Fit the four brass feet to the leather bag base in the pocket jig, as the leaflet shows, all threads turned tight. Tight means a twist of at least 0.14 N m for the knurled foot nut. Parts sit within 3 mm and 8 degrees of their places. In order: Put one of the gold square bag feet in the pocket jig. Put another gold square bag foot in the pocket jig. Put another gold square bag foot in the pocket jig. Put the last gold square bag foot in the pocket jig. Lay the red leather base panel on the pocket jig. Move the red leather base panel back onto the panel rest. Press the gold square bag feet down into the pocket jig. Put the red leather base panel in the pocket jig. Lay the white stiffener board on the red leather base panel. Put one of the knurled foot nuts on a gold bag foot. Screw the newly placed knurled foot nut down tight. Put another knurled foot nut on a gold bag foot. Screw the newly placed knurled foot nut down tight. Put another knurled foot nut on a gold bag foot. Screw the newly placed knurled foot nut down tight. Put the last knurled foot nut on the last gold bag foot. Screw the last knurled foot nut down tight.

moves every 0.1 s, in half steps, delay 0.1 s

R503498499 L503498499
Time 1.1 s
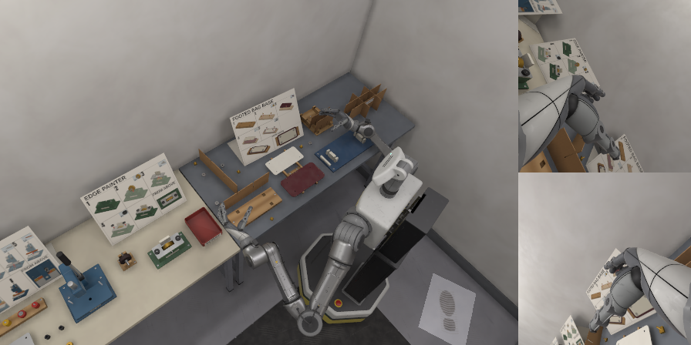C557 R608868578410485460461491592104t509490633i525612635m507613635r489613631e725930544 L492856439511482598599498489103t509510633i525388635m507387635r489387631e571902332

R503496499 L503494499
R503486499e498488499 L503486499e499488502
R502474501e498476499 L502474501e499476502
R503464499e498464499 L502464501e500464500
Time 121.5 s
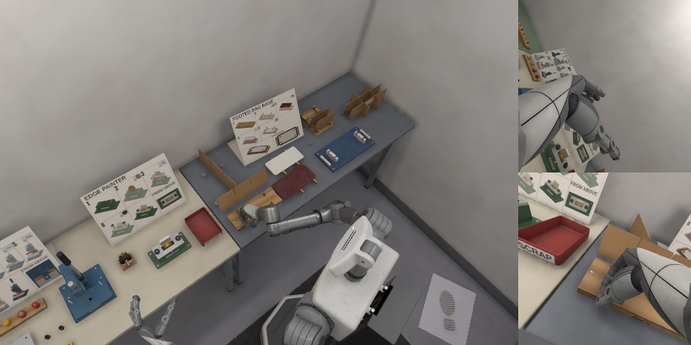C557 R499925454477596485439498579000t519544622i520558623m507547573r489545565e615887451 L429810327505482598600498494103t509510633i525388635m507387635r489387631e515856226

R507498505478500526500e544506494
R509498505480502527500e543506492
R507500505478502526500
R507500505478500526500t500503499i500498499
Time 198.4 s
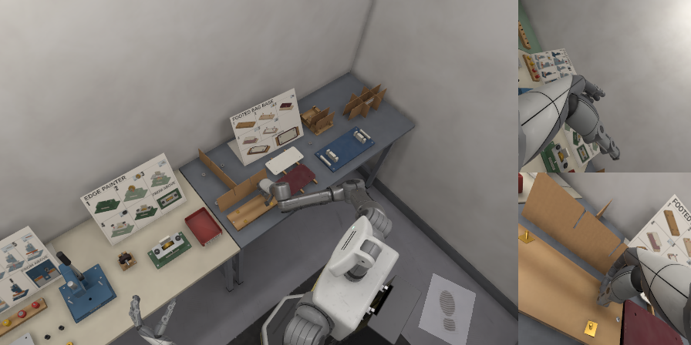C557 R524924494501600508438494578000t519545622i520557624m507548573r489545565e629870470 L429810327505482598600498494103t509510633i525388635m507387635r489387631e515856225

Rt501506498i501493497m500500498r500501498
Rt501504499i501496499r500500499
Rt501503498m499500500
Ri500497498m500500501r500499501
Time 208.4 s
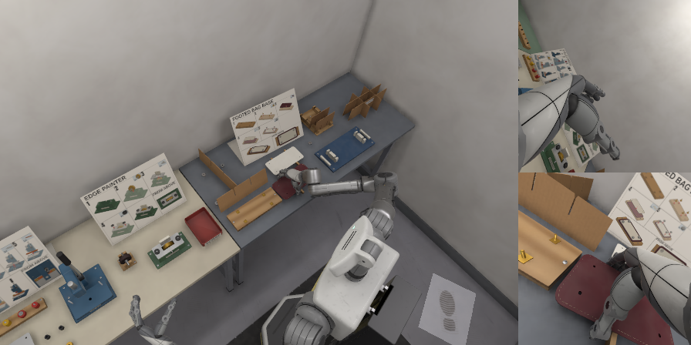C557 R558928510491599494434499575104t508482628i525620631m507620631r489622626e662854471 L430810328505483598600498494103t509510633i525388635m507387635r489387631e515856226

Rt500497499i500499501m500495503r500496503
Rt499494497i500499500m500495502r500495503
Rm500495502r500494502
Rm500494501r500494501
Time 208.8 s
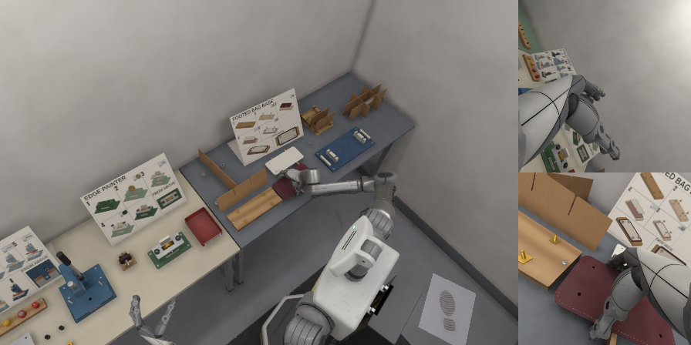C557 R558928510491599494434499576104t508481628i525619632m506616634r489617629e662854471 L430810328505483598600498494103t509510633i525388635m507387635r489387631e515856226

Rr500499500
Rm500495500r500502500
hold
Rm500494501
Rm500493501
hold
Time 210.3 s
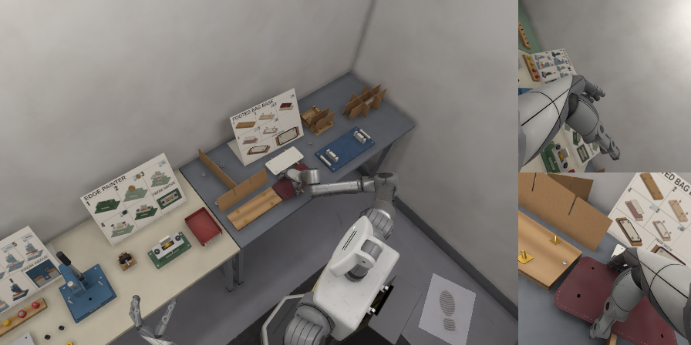C557 R558928510491599494434498575104t508482629i525615634m507610635r489615630e662854470 L430810328505482598600498494103t509510633i525388635m507387635r489387631e515856226

Rt501505501i499495501m500495500r500494501
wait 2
Rr500496501
Ri500496502
Rt501506502m500497501r500497501
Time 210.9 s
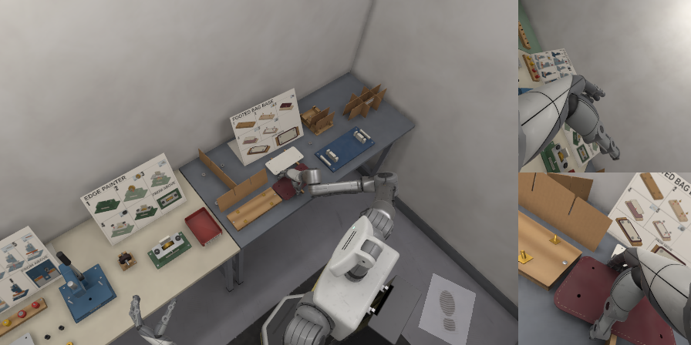C557 R558928510491599494434498576104t508482628i525614633m507610634r489613630e662854470 L430810328505483598600498494103t509510633i525388635m507387635r489387631e515856226

hold
hold
hold
R501498498
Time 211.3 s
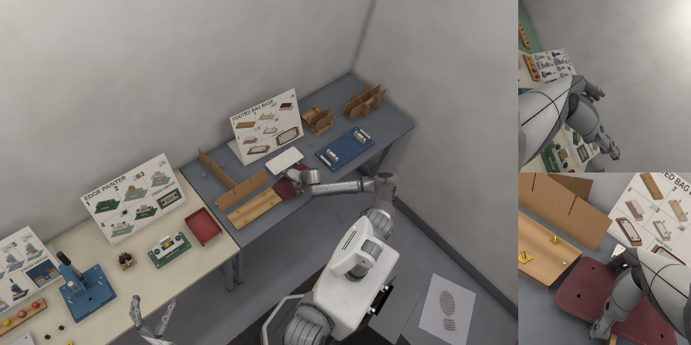C557 R558928510491599494434498576104t508482629i525616633m507611635r489614630e662854470 L430810327505482598600498494103t509510633i525388635m507387635r489387631e515856226

R501494498
R502492501
R502490501
R501490498
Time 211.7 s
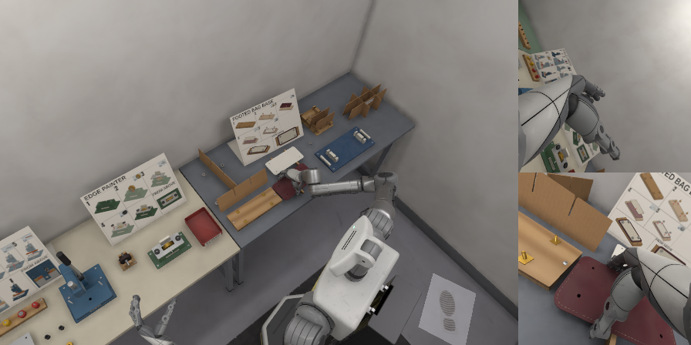C557 R558927510491599494435499576104t508482629i525616633m507612635r489614630e662854471 L430810328505483598600498494103t509510633i525388635m507387635r489387631e515856226

R501490498
hold
R502496501
hold
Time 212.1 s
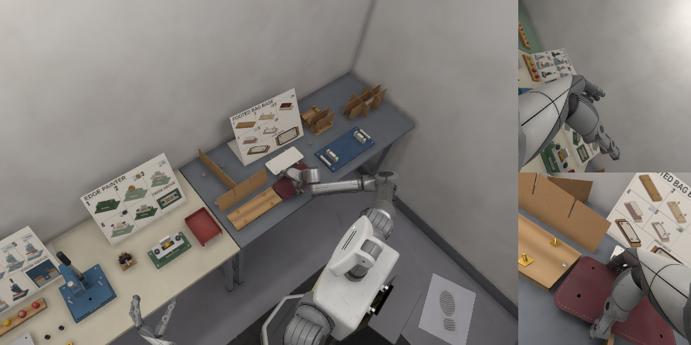C557 R558926510491599494434499576104t508482629i525616633m507612635r489614630e662853471 L430809328505483598600498494103t509510633i525388635m507387635r489387631e515856226

hold
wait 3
R501488498
R501476498
R503464499500502500500
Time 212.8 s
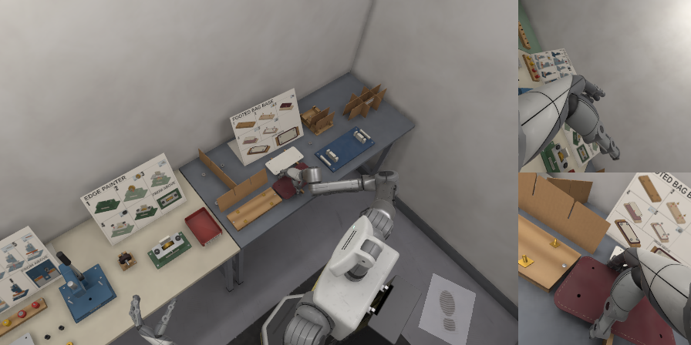C557 R558924510491599494434499575104t508482629i525616633m507612635r489614630e662852471 L430809328505483598600498494103t509510633i525388635m507387635r489387631e515856226

R501454498e503468516
R491446490499502502500e500468517
R478444479497504501500
R459462465
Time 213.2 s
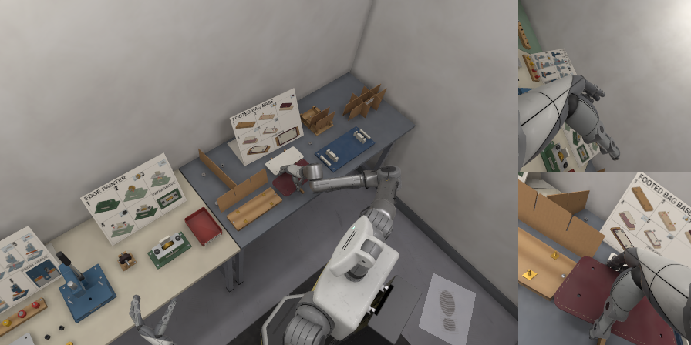C557 R557916509490599494435498576104t508482629i525616633m507612635r489614630e663847474 L430809328505483598600498494103t509510633i525388635m507387635r489387631e515856226

R443480452500502500500
R436494446
R435498443499500502500
R435498443499500502500
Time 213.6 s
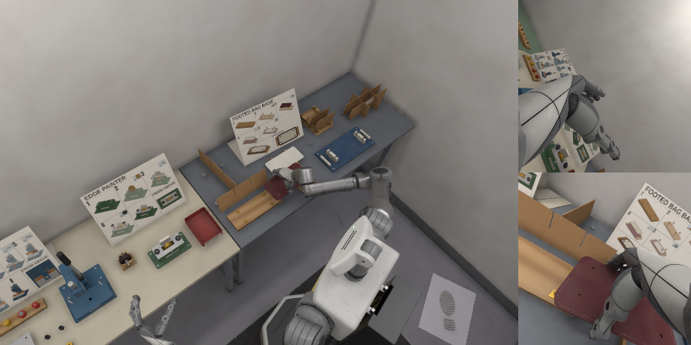C557 R544911499490599493437499578104t508482629i525616633m507612635r489614630e656852475 L429810328505483598600498495103t509510633i525388635m507387635r489387631e515856226

R436498441e434542494
R435498443500502500500e432538493
R435498443499502502500e429538490
R435498443e428536487
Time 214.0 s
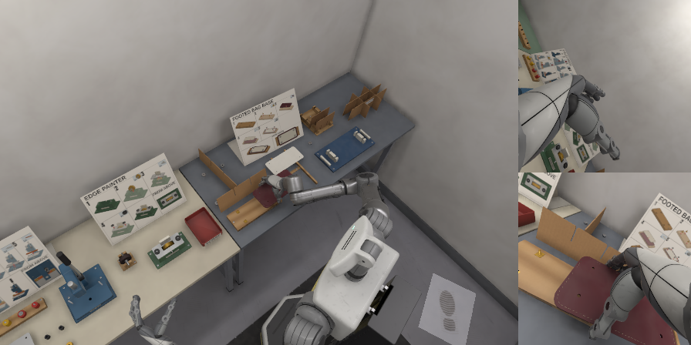C557 R529911488489599493438499578104t508482629i525616633m507612635r489614630e642861474 L430809328505483598600498495103t509510633i525388635m507387635r489387631e515856226

R436498446e427534485
R436498446500502500500e426530482
R438498447e426528480
R443500450e435524481
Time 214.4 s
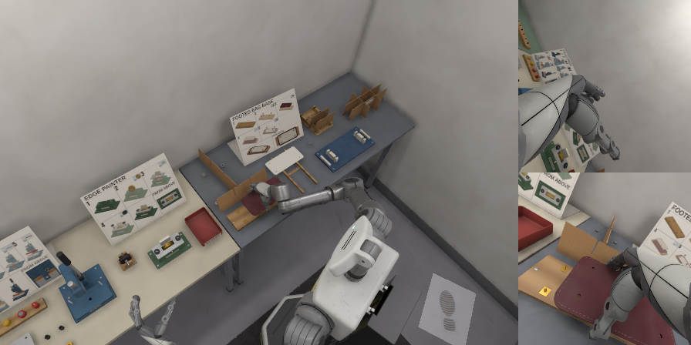C557 R517911478488599493439499579104t508482629i525616633m507612635r489614630e627869471 L429810328505483598600498495103t509510633i525388635m507387635r489387631e515856225

R451504457499500502500e443520480
R466514469e460516482
R479522480
R493524491
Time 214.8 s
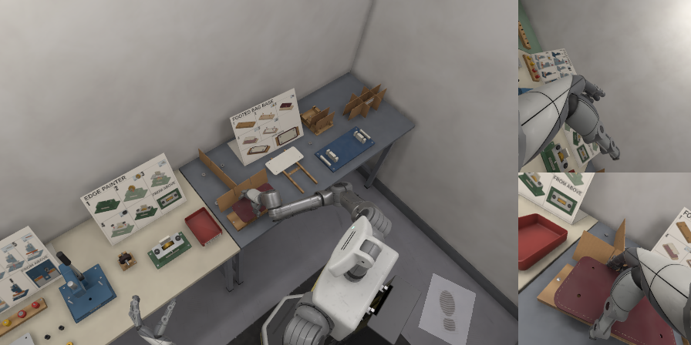C557 R505914469488599492439499579104t508482629i525616633m507612635r489614630e615873467 L429810327505482598600498494103t509510633i525388635m507387635r489387631e515856225

R501518498
R504510499
R503502499
hold
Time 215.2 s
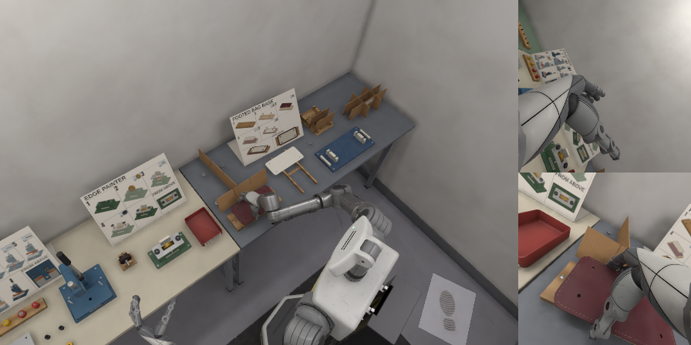C557 R504917468488599492439499579104t508482629i525616633m507612635r489614630e614875465 L430810327505482598600498494103t509510633i525388635m507387635r489387631e515856225

hold
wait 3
R502506501500502500500
R502514501
R502518501
